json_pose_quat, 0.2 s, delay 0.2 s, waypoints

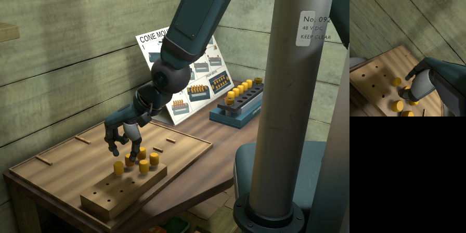R 238 438 90, 1 0 -100, 39 92 0, 17, tips 15 25 124, 15 69 125, 6 44 74. Base. Camera -421 262 515, 89 8 -44, 10 -100 1
{"arm": {"position": [0.238, 0.438, 0.090], "rotation": [0.005, 0.201, 0.980, 0.000], "gripper": 0.017, "thumb": [0.015, 0.025, 0.124], "index": [0.015, 0.069, 0.125], "middle": [0.006, 0.044, 0.074]}, "base": [0.000, 0.000, 0.000]}

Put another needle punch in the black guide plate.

{"arm": {"position": [0.226, 0.447, 0.074], "rotation": [-0.001, 0.192, 0.981, 0.002], "thumb": [0.015, 0.024, 0.124], "index": [0.014, 0.069, 0.125]}, "base": [0.000, 0.000, -0.001]}
